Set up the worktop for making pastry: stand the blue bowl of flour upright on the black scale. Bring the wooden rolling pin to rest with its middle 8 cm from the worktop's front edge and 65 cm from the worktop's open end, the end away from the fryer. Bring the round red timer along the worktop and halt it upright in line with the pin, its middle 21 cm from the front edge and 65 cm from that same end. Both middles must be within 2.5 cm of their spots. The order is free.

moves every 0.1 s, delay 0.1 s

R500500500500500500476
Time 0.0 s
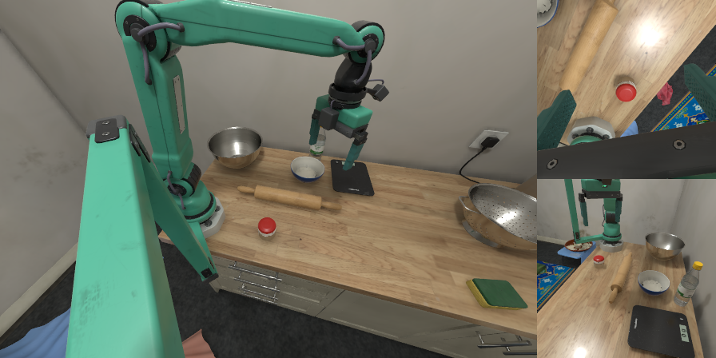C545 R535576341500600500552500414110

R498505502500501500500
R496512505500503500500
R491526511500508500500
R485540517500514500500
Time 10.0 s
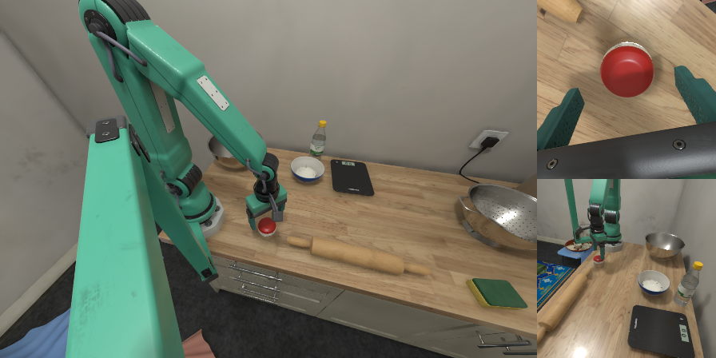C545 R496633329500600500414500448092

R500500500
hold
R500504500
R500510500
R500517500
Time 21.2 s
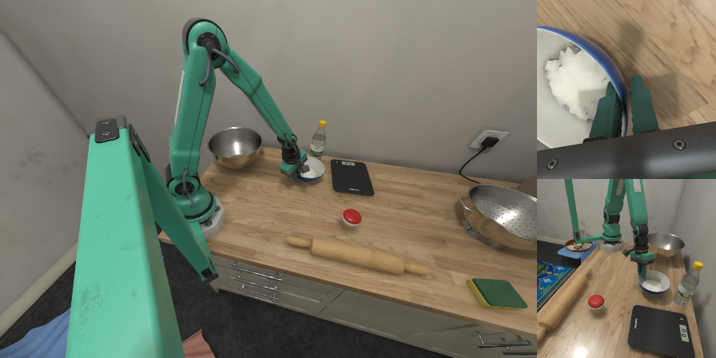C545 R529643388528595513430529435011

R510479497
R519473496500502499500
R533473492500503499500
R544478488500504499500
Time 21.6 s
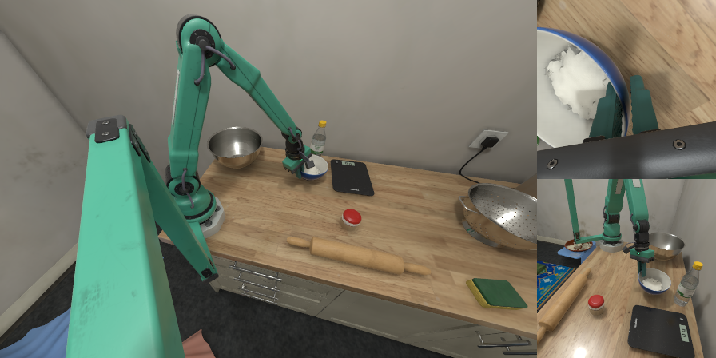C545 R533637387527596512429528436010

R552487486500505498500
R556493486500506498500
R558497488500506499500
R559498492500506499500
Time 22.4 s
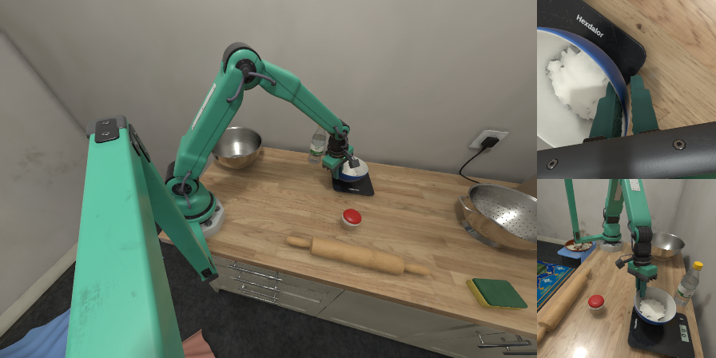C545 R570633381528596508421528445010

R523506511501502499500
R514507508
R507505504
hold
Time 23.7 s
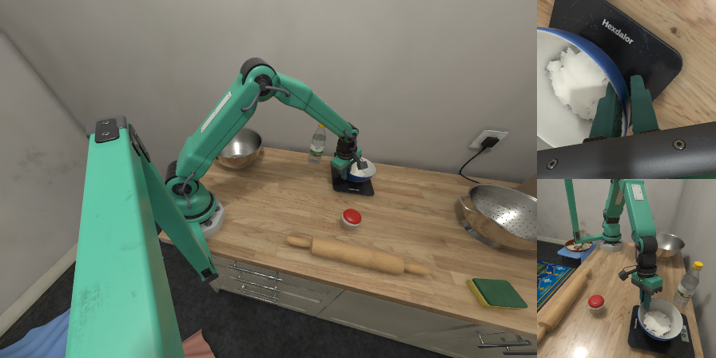C545 R578638384529595508421529447010

hold
hold
R499501500500500501500
hold
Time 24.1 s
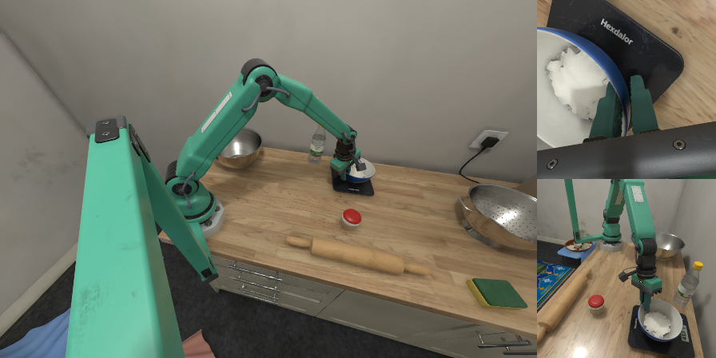C545 R578639385531595509421531447010

hold
R500499500500500499500
hold
hold
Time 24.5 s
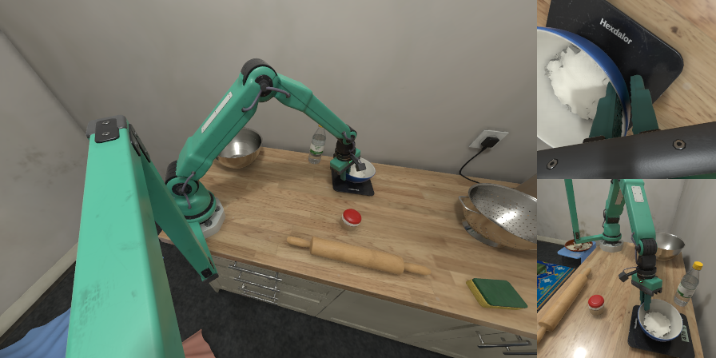C545 R578639385531595509421531448010

hold
R501500500500500500523
hold
R500500500
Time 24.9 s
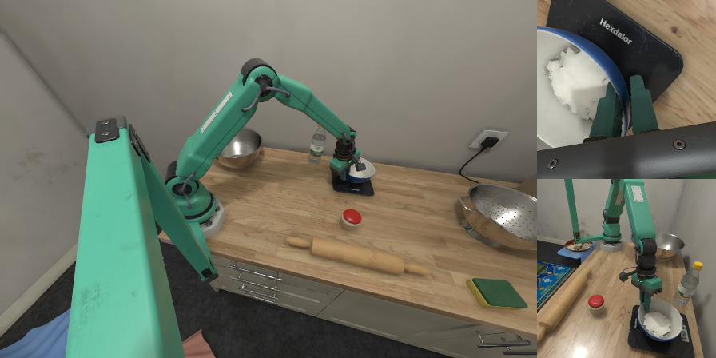C545 R578639385531595509421531447014

hold
hold
R498494499500500501500
R495487498499500502500
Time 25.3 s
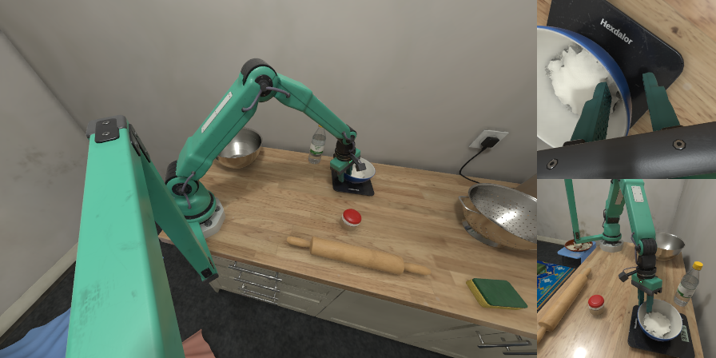C545 R578639385531595509421531447033

R490471497
R484456495500500501540
R477445493500500500540
R471441492500500500540
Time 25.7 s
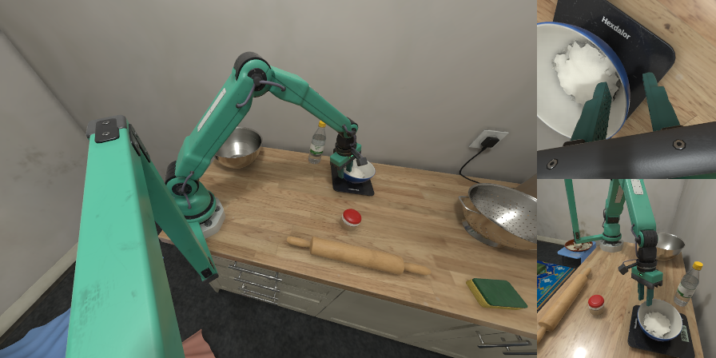C545 R574628383529595508420529447044

R469446491500500500536
R470454491
R476467493
R482477495
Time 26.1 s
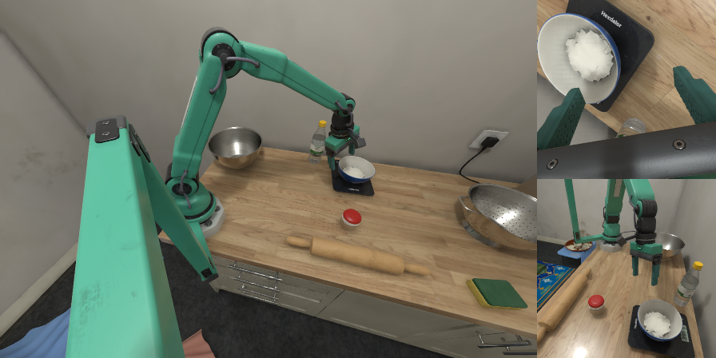C545 R565611381530595509420530447090

R489487497
hold
hold
hold
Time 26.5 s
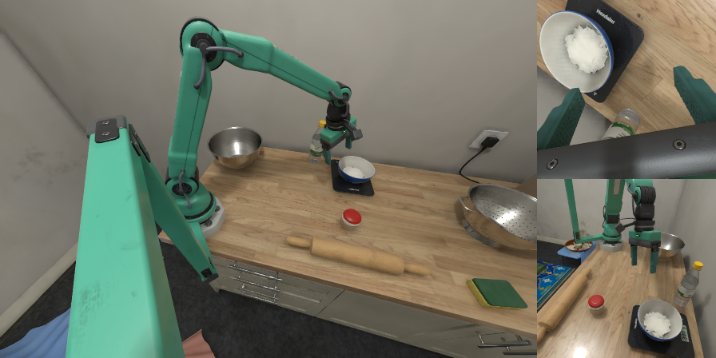C545 R561605379530595509420530447090

hold
hold
hold
hold
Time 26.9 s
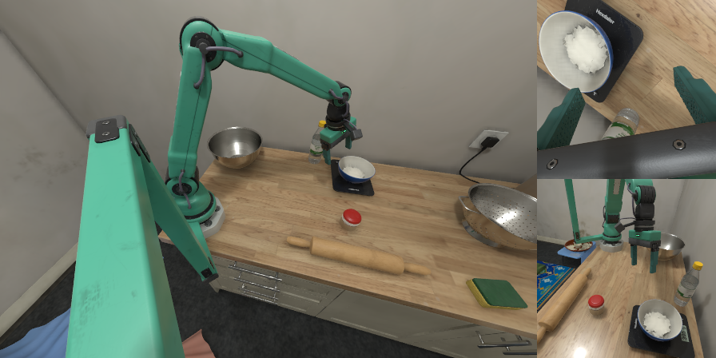C545 R561605379530595509420530447090

hold
hold
hold
hold
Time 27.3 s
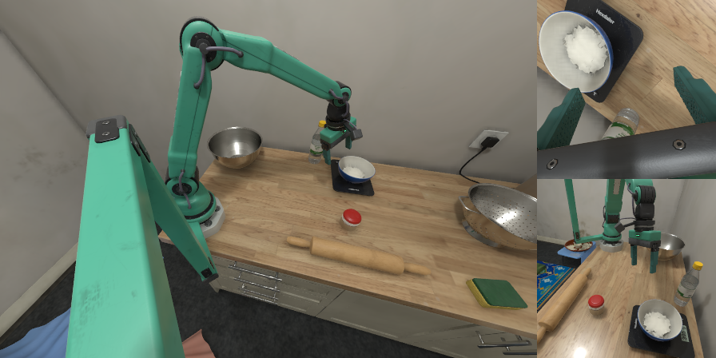C545 R561605379530595509420530447090

done
